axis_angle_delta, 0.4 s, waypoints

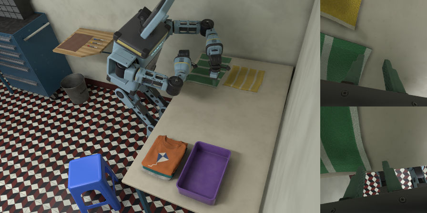R 302 126 841, 0 4 -100, 8 -100 -4, 34. L 520 134 842, -2 4 -100, 9 -100 -4, 36. Base. Camera 998 -1267 2118, -41 58 -70, 88 46 -13

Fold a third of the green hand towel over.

right position: -1.1 1.8 -1.4; rotation: 0.09 0.06 -0.99 4.3; gripper: 3.5
left position: -0.7 1.0 -1.3; rotation: 0.17 -0.11 -0.98 4.4; gripper: 3.6
base: 0.0 0.0 0.0
